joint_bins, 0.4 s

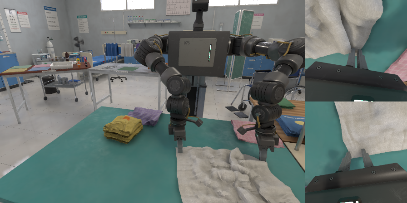R joints 91 1 -125 65 -53 18 63, 596 -58 800, -2 10 -99, 99 11 -1, 33. L joints 92 21 -126 76 -61 3 45, 603 279 795, 6 13 -99, -98 20 -4, 8. Torso joints 719. Base. Camera 1242 -55 1277, -91 -18 -37, -19 98 0

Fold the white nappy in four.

128 128 128 128 128 128 128 76 127 125 128 121 128 131 125 50 128 128 128 128
